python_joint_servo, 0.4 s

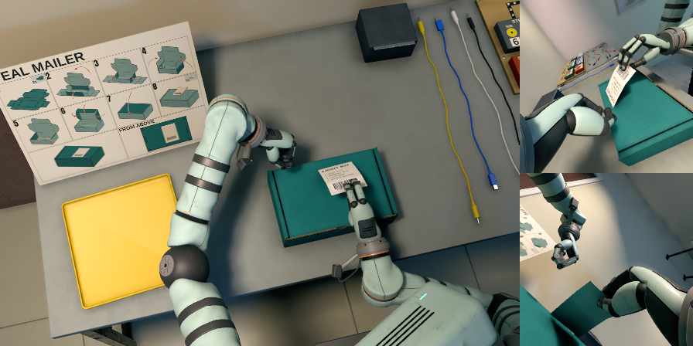R joints 24 20 -52 126 -45 -79 90, 469 -53 946, 90 0 -43, 43 0 90, 0, tips 13 39 103, 17 47 104, 3 48 104. L joints 73 29 -30 65 126 -115 5, 557 67 934, -31 0 -95, -16 99 5, 0, tips 29 -55 86, 17 -35 54, 5 -34 54. Torso joints 205. Base. Camera 106 216 2143, 34 -8 -94, -23 -97 0
right.servo_j([0.411, 0.353, -0.905, 2.194, -0.792, -1.372, 1.564])
right.gripper.move(0.000)
right.move_thumb(0.013, 0.039, 0.103)
right.move_index(0.017, 0.047, 0.104)
right.move_middle(0.003, 0.048, 0.104)
left.servo_j([1.267, 0.498, -0.529, 1.134, 2.195, -2.004, 0.084])
left.gripper.move(0.000)
left.move_thumb(0.029, -0.055, 0.086)
left.move_index(0.017, -0.035, 0.054)
left.move_middle(0.005, -0.034, 0.054)
torso.move(0.205)
base.move(0.000, 0.000, 0.000)

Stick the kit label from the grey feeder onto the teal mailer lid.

right.servo_j([0.362, 0.363, -0.940, 2.170, -0.870, -1.361, 1.628])
right.move_thumb(0.016, 0.047, 0.100)
right.move_index(0.018, 0.038, 0.100)
right.move_middle(0.004, 0.045, 0.103)
left.servo_j([1.268, 0.498, -0.529, 1.132, 2.194, -2.004, 0.083])
left.move_thumb(0.029, -0.056, 0.086)
left.move_index(0.018, -0.035, 0.054)
left.move_middle(0.005, -0.033, 0.054)
